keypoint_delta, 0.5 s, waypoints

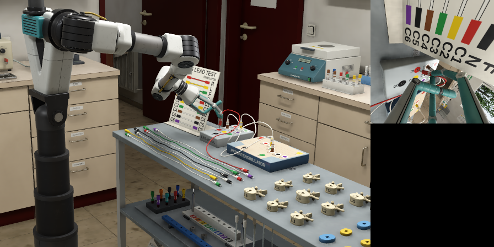R 156 673 2373, 76 62 19, 60 -79 15, 32, tips 0 53 154, 5 0 197, -7 5 198. Base. Camera 763, 0 28 96, 100 -2 0

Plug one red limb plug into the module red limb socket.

R498508496503495501496504499t500500500i493500498m507497498 B500500500
